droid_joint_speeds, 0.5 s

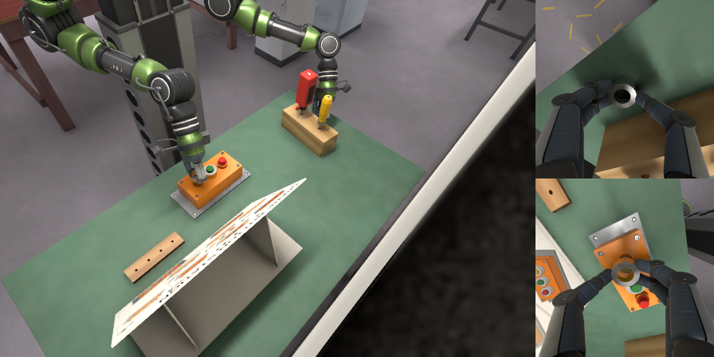R joints -13 -30 121 -23 -58 -142, 321 -198 953, -3 1 -100, -95 31 3, 28, tips 0 -23 145, 12 22 145, -12 21 145. L joints 28 -16 96 40 -68 102, 371 305 871, 0 0 -100, 79 -62 0, 28, tips 0 21 144, 12 -24 146, -12 -24 147. Torso joints 816. Base. Camera 777 -469 1604, -38 48 -79, 73 68 6

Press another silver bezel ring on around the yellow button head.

[-0.02, 0.00, -0.12, -0.07, 0.12, 0.10, 0.90, 0.000, 0.000, 0.000, 0.000, 0.000, 0.000, 0.000, 0.000, 0.000, 0.00, 0.00, 0.00, 0.00, 0.00, 0.00, 0.90, 0.000, 0.000, 0.000, 0.000, 0.000, 0.000, 0.000, 0.000, 0.000, 0.000, 0.000, 0.000, 0.000]
